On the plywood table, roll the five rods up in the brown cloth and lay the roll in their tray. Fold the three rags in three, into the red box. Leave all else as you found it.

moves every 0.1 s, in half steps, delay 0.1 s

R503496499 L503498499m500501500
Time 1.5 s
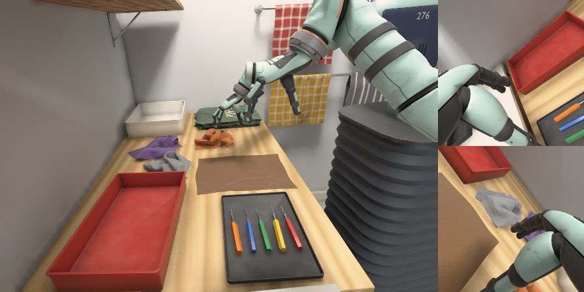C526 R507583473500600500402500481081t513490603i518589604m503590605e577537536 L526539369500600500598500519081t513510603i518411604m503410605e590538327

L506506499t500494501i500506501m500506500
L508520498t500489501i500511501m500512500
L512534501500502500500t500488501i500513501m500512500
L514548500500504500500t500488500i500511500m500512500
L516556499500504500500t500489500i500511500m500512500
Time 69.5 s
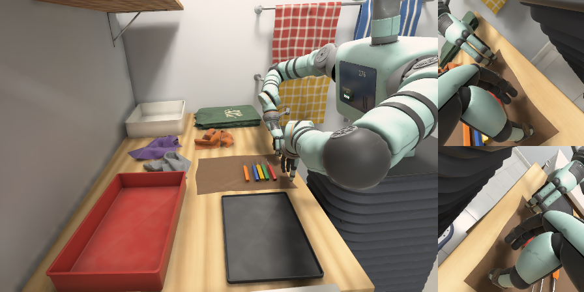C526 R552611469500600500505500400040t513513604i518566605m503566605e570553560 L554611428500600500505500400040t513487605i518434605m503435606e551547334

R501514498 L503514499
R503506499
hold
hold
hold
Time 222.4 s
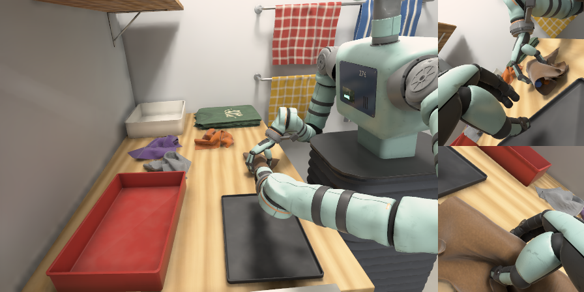C526 R532615441498597476401496489036t513515604i518564605m503563605e598608506 L527603398494586550510550414024t512479604i518442605m504442605e584560312

Rt500498500
Rt500501500i500499500
Ri500498500
hold
hold
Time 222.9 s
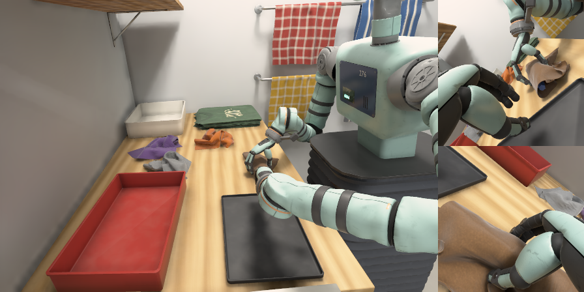C526 R532615441498597476401496489042t513512605i518567605m503566605e598608506 L527603398494586550510550414024t512479604i518442605m504442605e584560312

hold
R503500502504500501500t500501500i500498500e493498500
R506502502510502500500e487498501
R504502501510502500500
R504502501510500500500e482498497
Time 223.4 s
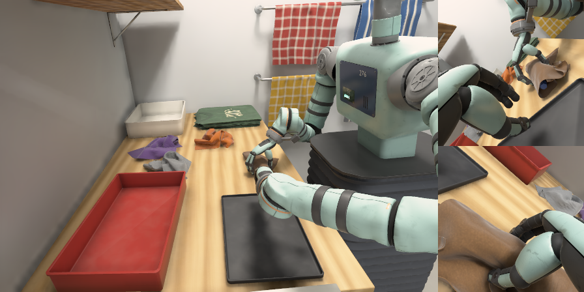C526 R532615441498598480401496490041t513512605i518565605m503566605e596608506 L527603398494586550510550414024t512479604i518442605m504442605e584560312

R504500501513500499500i500501500e480498498
R504500501513500499500e482498495
R506502499510500500500e485498497
R506502502510500500500e488498496
Rt499498500i500499500
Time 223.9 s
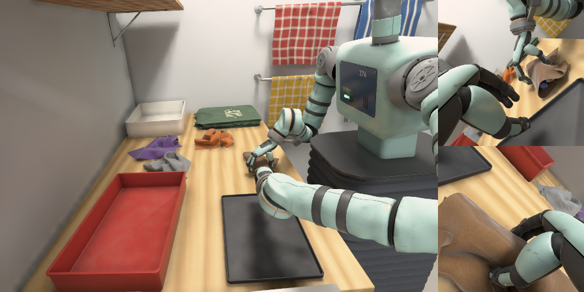C526 R533616441499600491401498490039t513515604i518566605m503566605e592607504 L527603398494586550510550414024t512479604i518442605m504442605e584560312

hold
Rt498496500
hold
Rt498496500
hold
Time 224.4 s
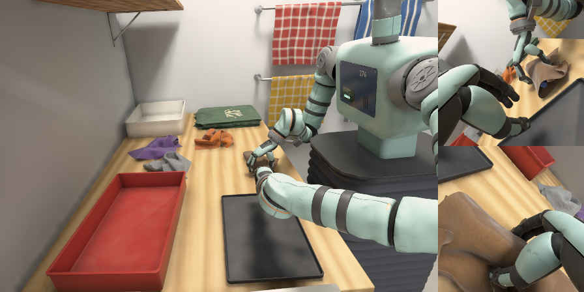C526 R534616441499600492401498490039t513514604i518566605m503566605e591607504 L527603398494586550510550414024t512479604i518442605m504442605e584560312

Rt499496500
hold
hold
hold
hold
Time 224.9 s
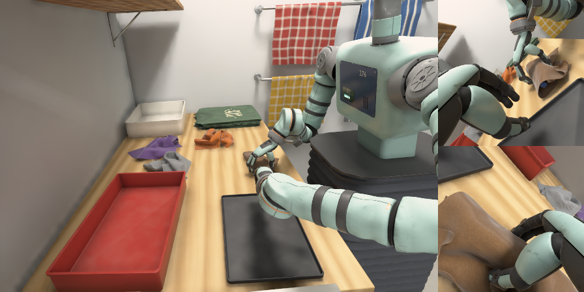C526 R534616441499600493401498490041t513512604i518566605m503566605e591607504 L527603398494586550510550414024t512479604i518442605m504442605e584560312

Rt499498501
Rm500499501
hold
hold
hold
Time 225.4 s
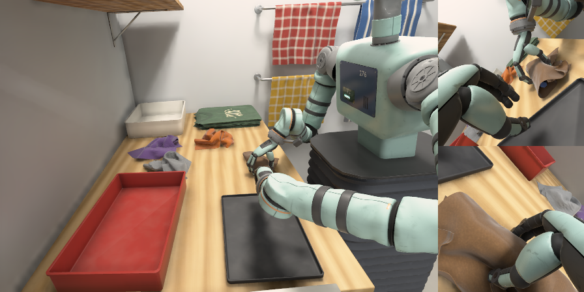C526 R533616441499600493401498490041t513512605i518566605m503566606e591607504 L527603398494586550510550414024t512479604i518442605m504442605e584560312

hold
Rm500500499
hold
hold
Rt499499500
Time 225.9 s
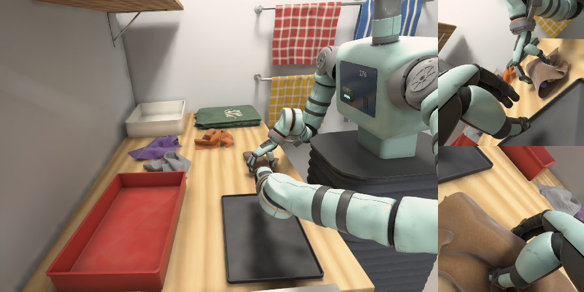C526 R533616441499600493401498490041t513513605i518566605m503565605e591607504 L527603398494586550510550414024t512479604i518442605m504442605e584560312

hold
hold
hold
R502502501
hold
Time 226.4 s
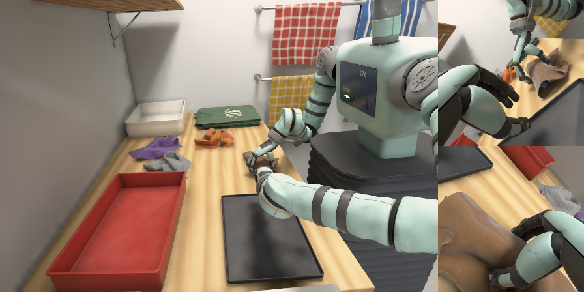C526 R534616441499600493401498490040t513513605i518566605m503565605e591607504 L527603398494586550510550414024t512479604i518442605m504442605e584560312

hold
Rt500499499
hold
hold
hold
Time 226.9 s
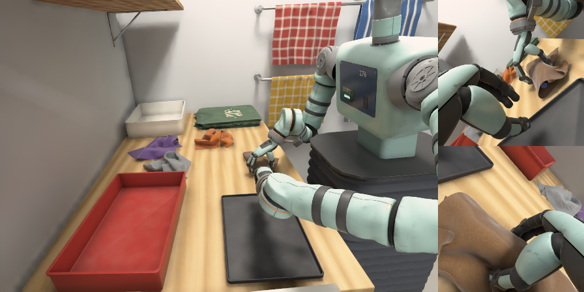C526 R534616441499600493401498490041t512512604i518566605m503565605e591607504 L527603398494586550510550414024t512479604i518442605m504442605e584560312

Rm500500501
hold
Rt500500501
hold
Rm500501501
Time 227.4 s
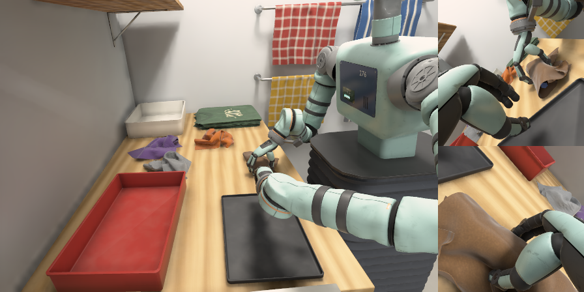C526 R534616441499600493401498490041t512512604i518566605m503565605e591607504 L527603398494586550510550414024t512479604i518442605m504442605e584560312

hold
hold
hold
Rm500501500
Rt500505500i500494500m500494500
Rt500511500i500489500m500488500
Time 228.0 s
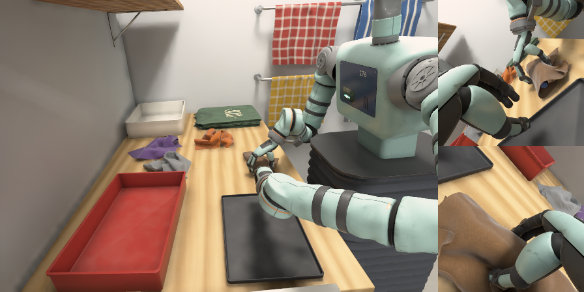C526 R534616441499600493401498490040t512513604i518566605m503565605e591607504 L527603398494586550510550414024t512479604i518442605m504442605e584560312

Rt500512500i500488500m500488500
Rt500512500i500488500m500489500
Rt501506499i500496499m500497499
Rt501511497i499493497m500494498
Rt501516495i499489496m500492497
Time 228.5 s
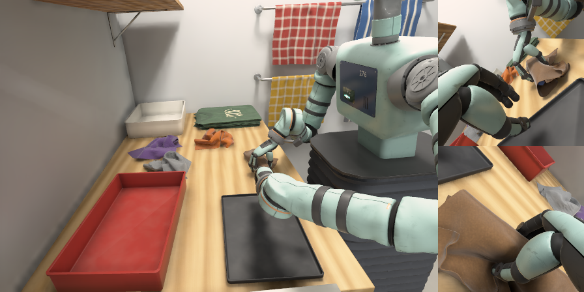C526 R533616441499600493401498490022t513521605i518555606m503556606e591607504 L527603398494586550510550414024t512479604i518442605m504442605e584560312

Rt501515496
hold
hold
hold
hold
